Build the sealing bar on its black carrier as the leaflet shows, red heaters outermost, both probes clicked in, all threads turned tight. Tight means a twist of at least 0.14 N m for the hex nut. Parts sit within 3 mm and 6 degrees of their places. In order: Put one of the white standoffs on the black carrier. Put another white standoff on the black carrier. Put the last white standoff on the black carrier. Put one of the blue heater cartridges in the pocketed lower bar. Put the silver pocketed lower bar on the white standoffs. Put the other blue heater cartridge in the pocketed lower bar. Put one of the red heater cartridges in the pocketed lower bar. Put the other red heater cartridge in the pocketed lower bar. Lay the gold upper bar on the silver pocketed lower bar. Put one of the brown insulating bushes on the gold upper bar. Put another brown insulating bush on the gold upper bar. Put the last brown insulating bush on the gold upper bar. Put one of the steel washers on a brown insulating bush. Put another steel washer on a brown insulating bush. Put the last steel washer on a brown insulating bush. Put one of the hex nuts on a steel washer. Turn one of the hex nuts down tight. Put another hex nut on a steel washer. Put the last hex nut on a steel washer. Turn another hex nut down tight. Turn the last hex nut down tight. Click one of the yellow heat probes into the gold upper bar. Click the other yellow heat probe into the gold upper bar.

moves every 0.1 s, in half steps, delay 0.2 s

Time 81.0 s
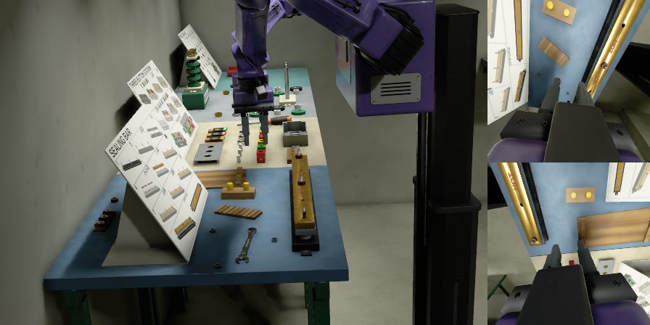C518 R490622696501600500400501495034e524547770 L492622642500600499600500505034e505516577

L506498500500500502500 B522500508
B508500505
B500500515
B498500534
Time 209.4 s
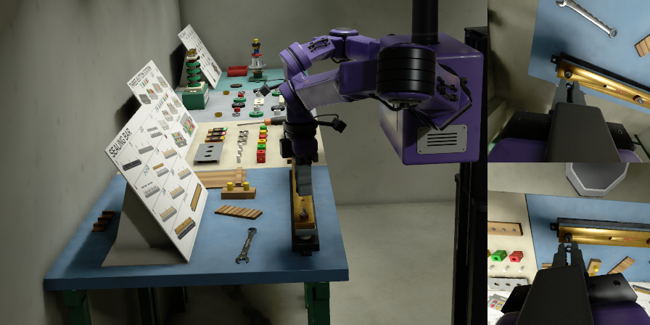C518 R528638703500600500522500402012e570586776 L523638596500600500480500598012e562561525

hold
R500510500 L500510500
R498522498 L500520500
R498532498 L500532500
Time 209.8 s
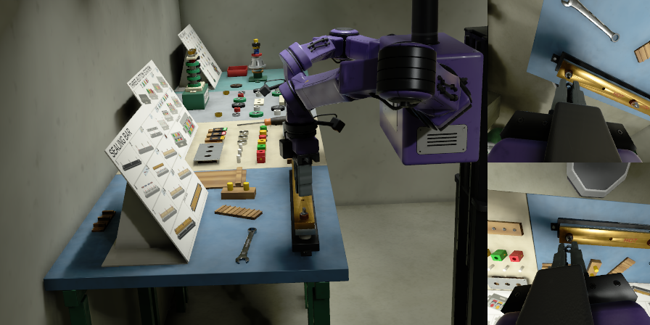C518 R528638704500600500522500402012e570586776 L523638596500600500478500598012e562561525

R498536498 L500534500
R500532498 L500530500e490516498
R500524500498500500500 L500522500
R500518500 L500518500
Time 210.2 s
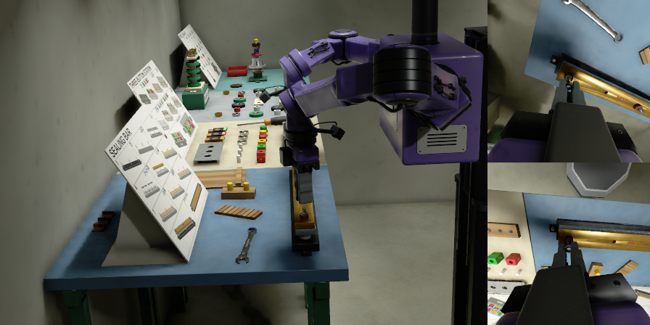C518 R527644703500600500522500402012e569588776 L523644596500600500479500598012e560562526

R500516500 L500516500
hold
L500504500
hold
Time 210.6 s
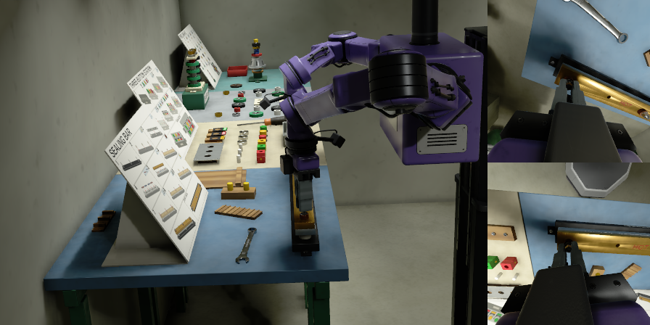C518 R527648703500600499522499402012e569588776 L523648596500600500479500598012e558564526

hold
R500502500500544500500e502506500 L500500500502544500500
R500502500500586500500 L500500500502588500500
R500502500500612500500 L500500500500616500500
R500502500500616500500 L500500500500620500500e500522492
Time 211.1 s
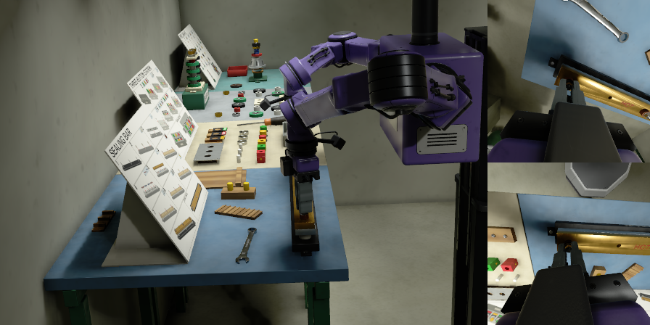C518 R527648703500600499505499400012e569589776 L523648596500600500495500600012e559566525

R500502500500618500500 L500500500500620500500
R500502500500618500500 L500500500500620500500
R500502500500618500500e498498500 L500500500500622500500e500520494
R500502500500616500500 L500500500500622500500
